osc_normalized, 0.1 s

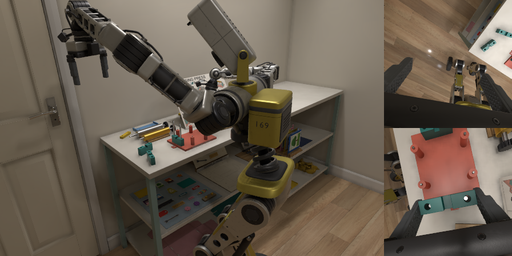R 371 -292 139, 14 40 -91, 94 -33 0, 80. L 458 316 442, 0 0 -100, 0 -100 0, 110. Base. Camera -324 925 622, 50 -78 -38, -85 -52 -5

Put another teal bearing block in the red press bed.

[0.000, 0.000, -0.063, 0.000, 0.000, 0.000, -0.23, 0.000, 0.000, 0.000, 0.000, 0.000, 0.000, -1.00, 0.000, 0.000, 0.000]
